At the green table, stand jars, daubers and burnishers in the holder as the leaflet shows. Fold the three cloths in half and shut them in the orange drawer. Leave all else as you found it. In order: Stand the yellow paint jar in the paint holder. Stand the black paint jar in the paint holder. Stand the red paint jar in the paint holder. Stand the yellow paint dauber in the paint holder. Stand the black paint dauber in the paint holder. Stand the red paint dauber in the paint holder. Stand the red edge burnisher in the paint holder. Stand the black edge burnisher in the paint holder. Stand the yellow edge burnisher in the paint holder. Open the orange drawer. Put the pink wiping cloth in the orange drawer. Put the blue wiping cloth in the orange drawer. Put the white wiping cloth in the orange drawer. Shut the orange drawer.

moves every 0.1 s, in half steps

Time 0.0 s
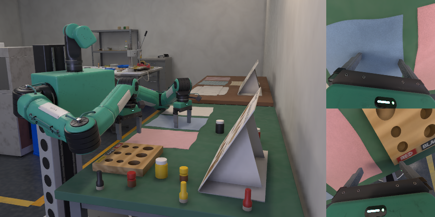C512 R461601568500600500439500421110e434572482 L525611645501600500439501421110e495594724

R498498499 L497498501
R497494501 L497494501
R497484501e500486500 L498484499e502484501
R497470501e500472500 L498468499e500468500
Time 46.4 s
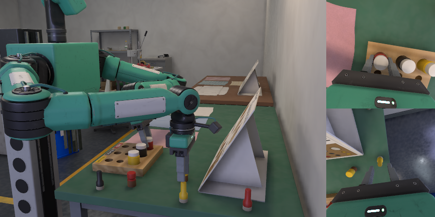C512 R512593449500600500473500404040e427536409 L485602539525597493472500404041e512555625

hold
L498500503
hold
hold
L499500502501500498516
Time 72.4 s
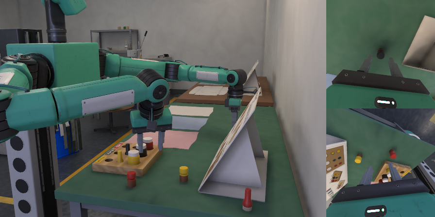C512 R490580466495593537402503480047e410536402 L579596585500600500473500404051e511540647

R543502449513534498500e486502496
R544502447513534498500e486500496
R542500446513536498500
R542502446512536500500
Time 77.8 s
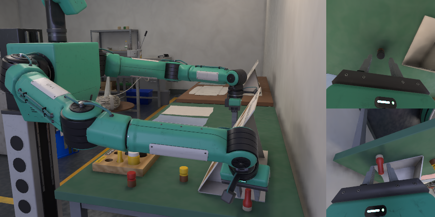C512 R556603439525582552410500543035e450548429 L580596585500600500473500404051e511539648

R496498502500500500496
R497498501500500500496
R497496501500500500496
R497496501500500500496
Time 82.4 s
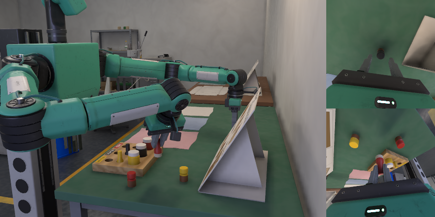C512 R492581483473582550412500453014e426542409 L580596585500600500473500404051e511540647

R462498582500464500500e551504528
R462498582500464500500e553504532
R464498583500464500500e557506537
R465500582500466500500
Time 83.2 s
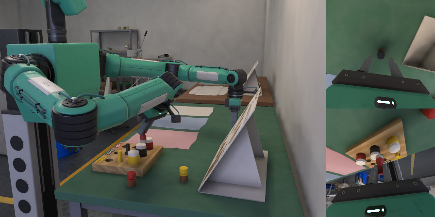C512 R478581518452582531445500416014e449546426 L580596585500600500473500404051e511540647

R467502585500472500500
R467502585500474500500e557504567
R470506577500474500500
R475510569501478498500
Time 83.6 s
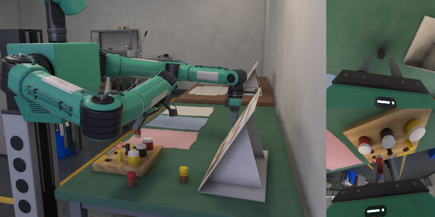C512 R471582535447582520463499407014e461547440 L580596585500600500473500404051e511539647

R480522553501484498500
R486530536500488500500
R491536518
R494540506
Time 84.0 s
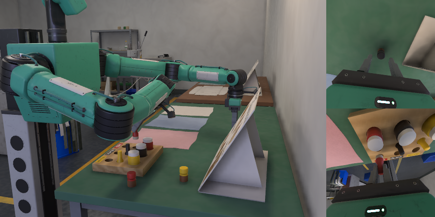C512 R468588544445582515472499404014e465551449 L580596585500600500473500404051e511539647

R498534499
R498524499
R498516499
R498510499
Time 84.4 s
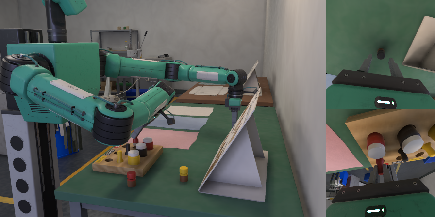C512 R468594544445582516472500404014e464554449 L580596585500600500473500404051e511539647

hold
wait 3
R497498498
R498500496
hold
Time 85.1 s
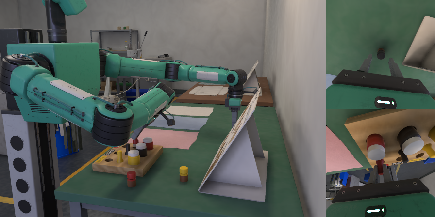C512 R468595544445582516472500404014e464554448 L580596585500600500473500404051e511539647

hold
hold
R496498500
R495500501
R495504501
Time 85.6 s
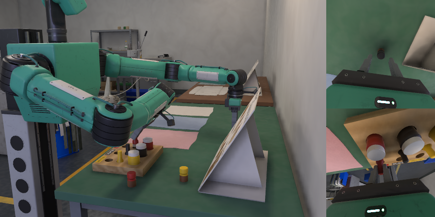C512 R468595544445582516472500404014e464554448 L580596585500600500473500404051e511539647

R496506500
R497506498
R498506499
R498504499
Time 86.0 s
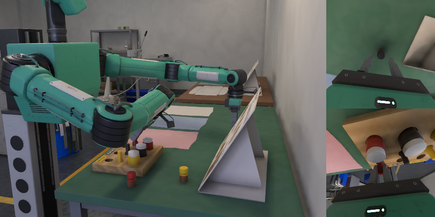C512 R468597544445582516472500404014e464555448 L580596585500600500473500404051e511539647

R498504499
hold
hold
hold
R498504499
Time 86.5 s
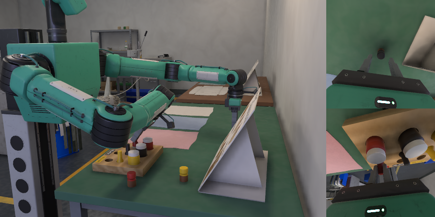C512 R468597544445582516472500404014e464555449 L580596585500600500473500404051e511539647

R498510499
R498512499
R498510499
R497510498
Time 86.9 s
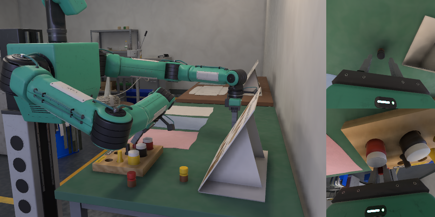C512 R468600544445582516472500404014e463557449 L580596585500600500473500404051e511539647

R497508498
R498504499
R498502499
hold
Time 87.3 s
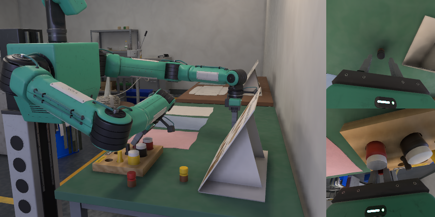C512 R468601544445582516472500404014e463557449 L580596585500600500473500404051e511539647

hold
R496500500500498500521
hold
hold
hold
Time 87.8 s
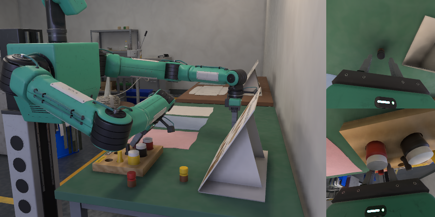C512 R468601544445582515473500404035e463557449 L580596585500600500473500404051e511539647

R498498499
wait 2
R498492499
R498482499
R498468499
R497456498501502498500
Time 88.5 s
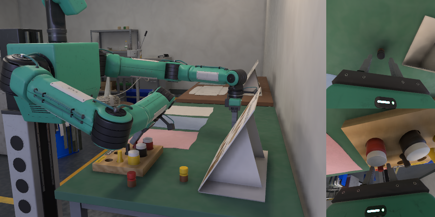C512 R468598544445582515473500404035e464556449 L580596585500600500473500404051e511539647

R497450489500502496500
R498452476499500495503
R502462454497500489500e486466461
R504476432496500484503e471466443
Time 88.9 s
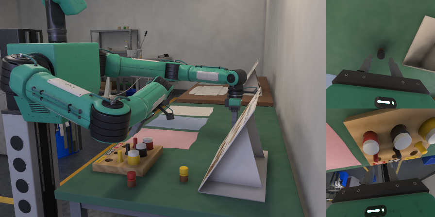C512 R468589539449585515472500404038e463550444 L580596585500600500473500404051e511540647

R504488412495500478500e457470432
R504496400493500477500e445472425
R507502395492500474500e435472421
R507502392490500473505
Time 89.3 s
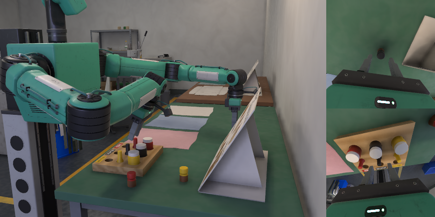C512 R470588519464593511472501404041e451543428 L580596585500600500473500404051e511539647

R506502394490500473500
R506500396490500473500
R506502396492500474500
R506502401491500476503
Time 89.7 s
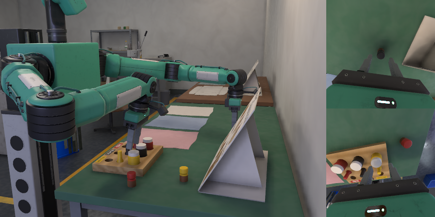C512 R472588497483598506472501404046e434539414 L580596585500600500473500404051e511540647

R505506407492500479500
R503510418492500481500
R501516433495500485500
R500520446497498489500
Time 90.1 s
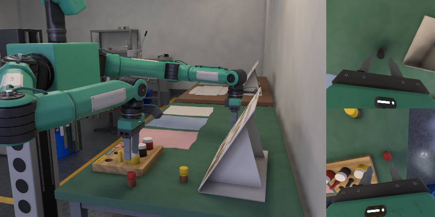C512 R473591479497600501472500404049e417538405 L580596585500600500473500404051e511540647

R501522463497500493500
R500520477498500496500
R499516490
R498510499
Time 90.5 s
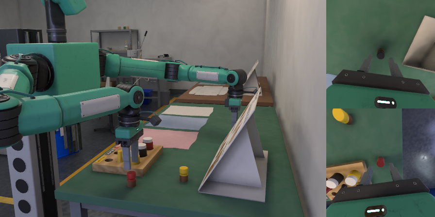C512 R473595474500600500472500404049e412539403 L580596585500600500473500404051e511540647

hold
R499500502
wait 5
R498498503
hold
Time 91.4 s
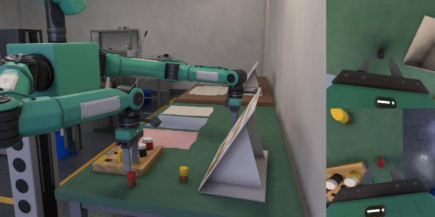C512 R473596474500600500472500404049e412539403 L580596585500600500473500404051e511540647

hold
hold
R498502499 L497500501
R498506499 L497504501
R498512499 L497512501
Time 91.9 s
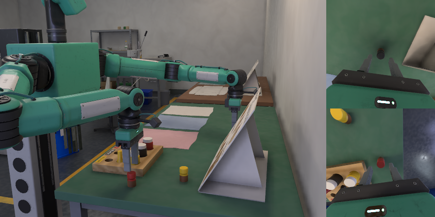C512 R473597474500600500472500404049e412540403 L579596585500600500473500404051e511540647

R498516499 L497518501
R498522499498500499500e502506501 L498524499
R500526500e504502500 L498526499
R499528502e503510502 L497528501
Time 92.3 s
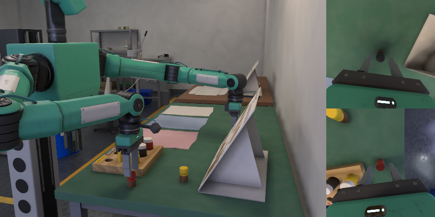C512 R473602474500600500472500404049e412541404 L579601584500600500473500404051e511542647

R499524502e502510501 L499524502
R497518501 L499516502
R497510501 L497510501
R497504501 L497504501
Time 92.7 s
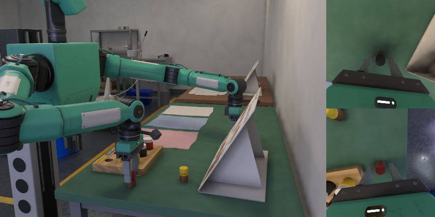C512 R473606474500600500472500404049e412542404 L579606584500600500473500404051e511544646

hold
hold
hold
R500498500501500498496 L499498502500500500496
hold
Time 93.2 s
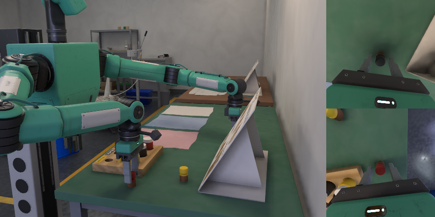C512 R473606474500600500472500404045e412542404 L579606584500600500473500404047e511544646

R499498502500500500496 L497498501500500500496
hold
R499498502500500500496 L499498502500500500496
L499498502
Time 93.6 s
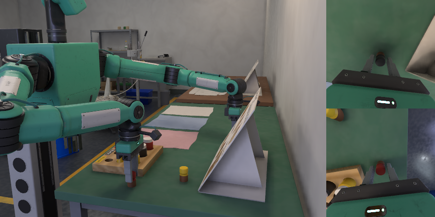C512 R473606474500600500472500404037e412542404 L579606584500600500473500404039e511544646

R497498501500500500496 L497498501500500500496
hold
R497498501500500500496 L497498501500500500496
hold
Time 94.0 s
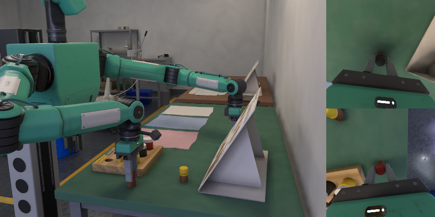C512 R473606474500600500472500404029e412542404 L579606584500600500473500404031e511544646

R500498500500500500496 L499498502500500500496
hold
R499498502498500499496 L497498501500500500496
hold
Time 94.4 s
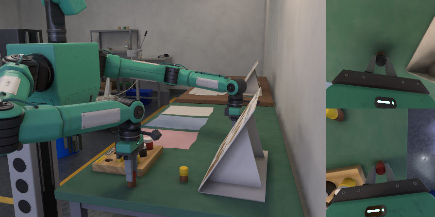C512 R473606474500600500472500404026e412542404 L579606585499600500473500404027e511544646

R497498501500500500496 L497498501500500500496
R498498499500500500505 L499498502500500500505
hold
hold
hold
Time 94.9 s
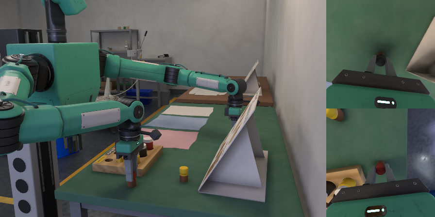C512 R473606473500600500472500404026e412542404 L579606585499600500473500404026e511544646

R499492502
R497482501
R497466501
R496454502
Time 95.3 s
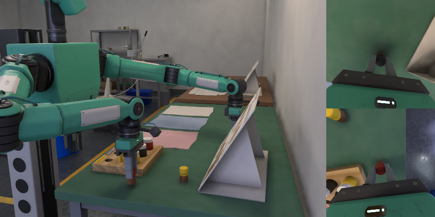C512 R473602473501600500472500404026e412541404 L579606585499600500473500404026e511544646

R496442507502500501500
R496438511
R491444527
R486452543
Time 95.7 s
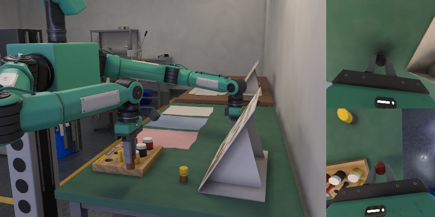C512 R473592475500600500472500404026e414537404 L579606585499600500473500404026e511544646

R481464563
R480474579
R478484592
R479490597e585502542
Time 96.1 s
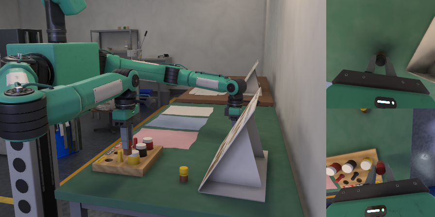C512 R468585491500600500472500404026e426537409 L579606585499600500473500404026e511544646

R479496601
R480498603
R482502604
R482500604
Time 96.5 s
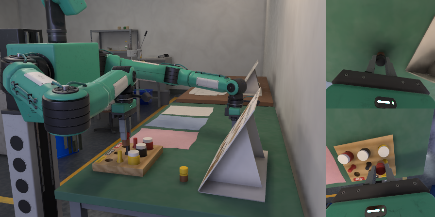C512 R465585513500600500472500404026e446538422 L579606585499600500473500404026e511544646

R482500604
R481500601
R482502596
R483506590
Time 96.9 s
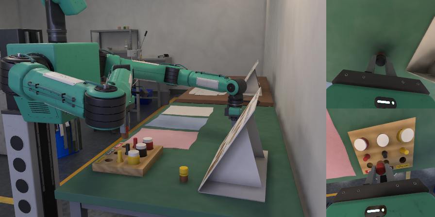C512 R461585534500600499472499404026e463540442 L579606585499600500473500404026e511544646

R486516573
R490526552
R492536528
R494540513
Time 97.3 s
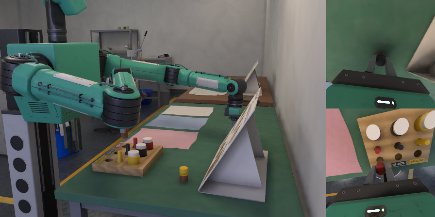C512 R459590546500600499472499404026e470545454 L580606585499600500473500404026e511544646

R495534504
R497526501
R498518499
R499510497
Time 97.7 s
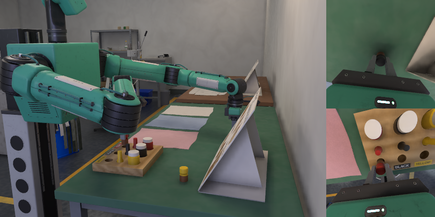C512 R459597547500600500472500404026e469548455 L580606585499600500473500404026e511544646

hold
R498500499
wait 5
R498498496
hold
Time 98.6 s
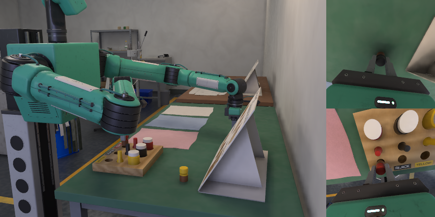C512 R459597546500600500472500404026e469549454 L580606585499600500473500404026e511544646

hold
hold
R500500500
R500502500
R500504500
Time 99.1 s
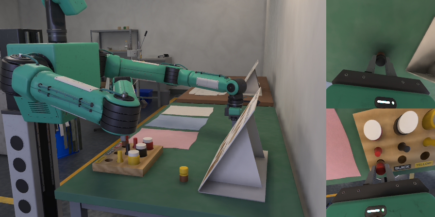C512 R459598546500600500472500404026e469549454 L580606585499600500473500404026e511544646

R498506499
R498506499
R497506498
R497506498
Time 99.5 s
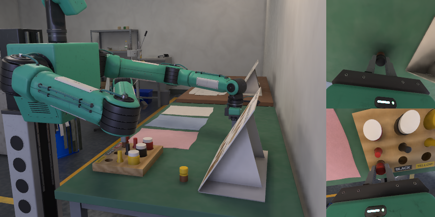C512 R459599546500600500472500404026e469550454 L580606585499600500473500404026e511544646

hold
R498502499
hold
hold
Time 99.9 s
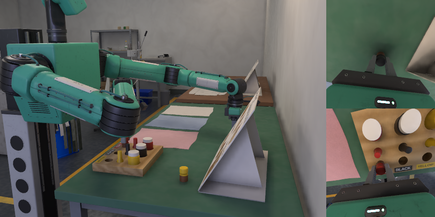C512 R459600546500600500472500404026e468550454 L580606585499600500473500404026e511544646

hold
R497504501
R497510501
R498512499
R498512499
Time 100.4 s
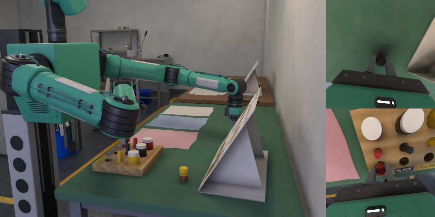C512 R459602546500600500472500404026e468551454 L580606585499600500473500404026e511544646

R498510499
R497506498
R497504498
hold
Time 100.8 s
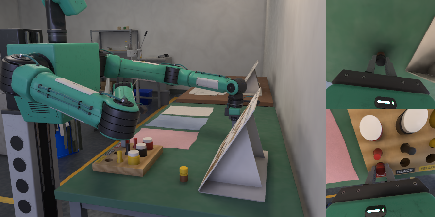C512 R459604546500600500472500404026e468552454 L580606585499600500473500404026e511544646

R498500499
R498500499
hold
hold
R498500499500500500520
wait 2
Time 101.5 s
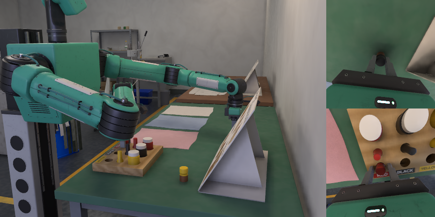C512 R459604546500600500472500404046e468552454 L580606585499600500473500404026e511544646

hold
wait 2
R498490499 L498492499
R498482499 L498484499
R498468499 L497472498
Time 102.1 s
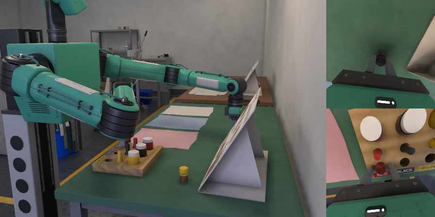C512 R459603546500600500472500404046e468551454 L580605585499600500473500404026e511544646

R497458498 L496464500
R502450492 L493456500499500497500
R512450484 L486454501
R527458467 L470458503
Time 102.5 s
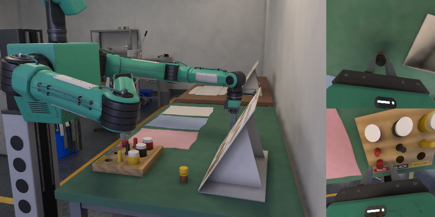C512 R461593545500600500473500404046e469545453 L578597585501600500473500404026e511541649

R539472451 L452466506
R552484433 L434474509
R563494423501498498504 L421480511e479496550
R567498416 L413484513e479492550
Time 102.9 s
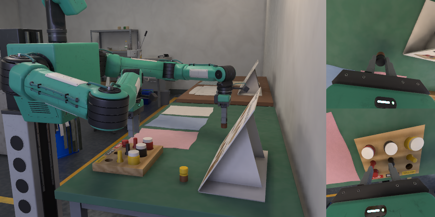C512 R471589532500600500473500404050e462541440 L566591587501600500473500404026e507539658

R569500416500500500497 L409486511
R568500417 L409488504
R569498416 L407488495
R568500417 L407490484
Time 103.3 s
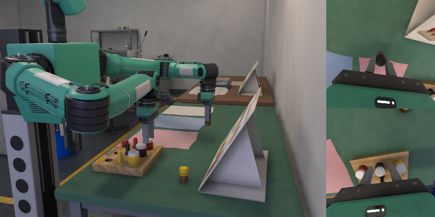C512 R487589515500600501473501404047e452539428 L548589587501600500473500404026e502539668

R569500416 L405490471
R568500417 L406492462
R568500417498500499504 L405494457
R567500419 L404494454e512502479
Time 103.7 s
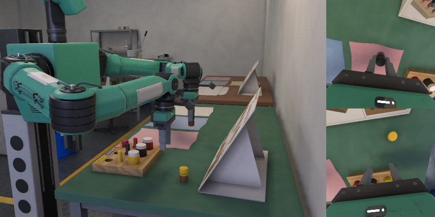C512 R502590498499600501473500404051e446538422 L528587580501600500473500404026e502540668

R563502423 L404492454
R553508436 L404492454
R539514451 L406494455
R525520471 L406494455
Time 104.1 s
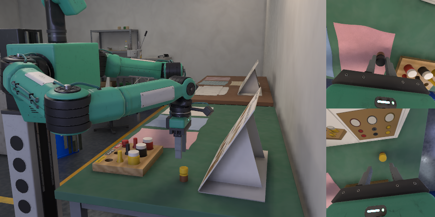C512 R513592484499600501473500404051e444538421 L509586570501600500473500404026e506541661

R512522484499500497503 L406492455
R503520495 L406492455
R498512499500500500495 L406494455
R499504502 L410496452e524502421
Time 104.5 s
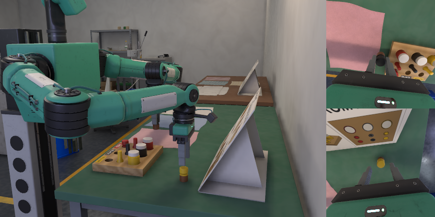C512 R515596482500600501473501404050e444539421 L490585560501600500473500404026e511543648

R499500502 L416496449e520506412
L423496442e518508404
L428500438e514504399
L432502435e512478395
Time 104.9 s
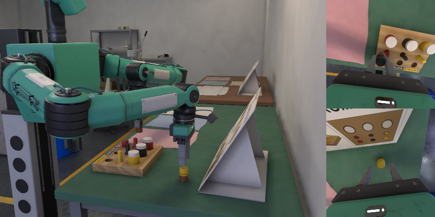C512 R515596482500600500473500404050e444540421 L473585548500600500473500404026e515544628

L434502435e506476396
L438504437e499490401
L442508442
L452516452
